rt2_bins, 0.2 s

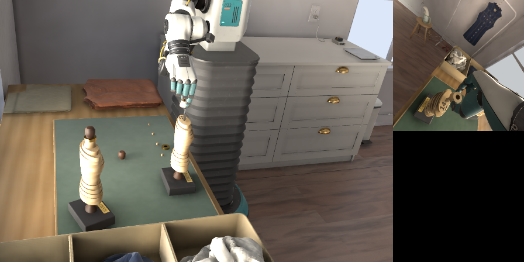R 589 -336 318, 0 1 -100, 100 0 0, 12, tips 16 27 124, 15 62 125, 7 45 63, -10 43 56, -22 42 50. Base. Camera 1642 -700 822, -82 32 -47, 30 95 11

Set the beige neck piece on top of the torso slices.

0 128 130 127 128 128 128 255 128 128 128 128 128 128 128 128 128 128 128 128 128 128 128 128 128 128
